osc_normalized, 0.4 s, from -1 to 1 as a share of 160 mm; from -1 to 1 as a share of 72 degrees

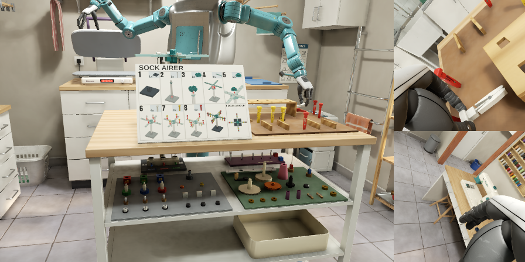R 389 -551 1312, 0 0 -100, 100 0 0, 96, tips 15 -12 123, 21 106 124, 4 106 125. L 13 675 945, -7 2 -100, -53 -85 2, 6, tips 15 -33 124, 16 -63 125, 7 -44 65. Base. Camera 1560 1115 1208, -78 -56 -27, -59 81 2

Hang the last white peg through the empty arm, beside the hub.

[0.000, 0.000, 0.000, 0.000, 0.000, 0.000, -1.00, 0.000, 0.000, 0.000, 0.000, 0.000, 0.000, 0.000, 0.000, 0.000, 0.036, -0.034, 0.422, 0.115, 0.140, -0.186, 1.00, 0.000, 0.000, 0.000, 0.000, 0.000, 0.000, 0.000, -0.003, -0.009, 0.000, 0.000, 0.000]
